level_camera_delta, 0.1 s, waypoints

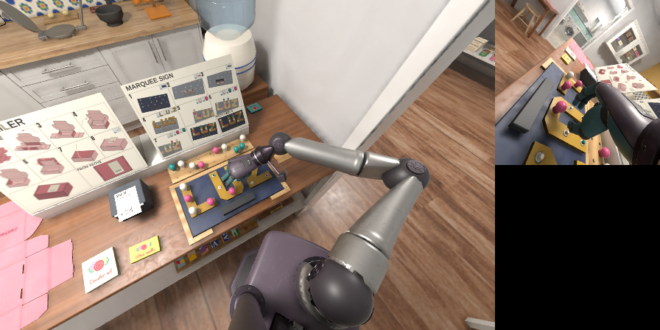R -54 638 311, -35 94 4, -84 -30 -45, 32, tips 15 23 124, 23 71 125, 6 70 125, -10 41 63, -22 39 57. Base. Camera 718, 0 86 51, 100 0 0

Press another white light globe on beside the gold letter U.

R510490570499500501499t499500500i501500500m500500500r500500501l500500501 B500500500
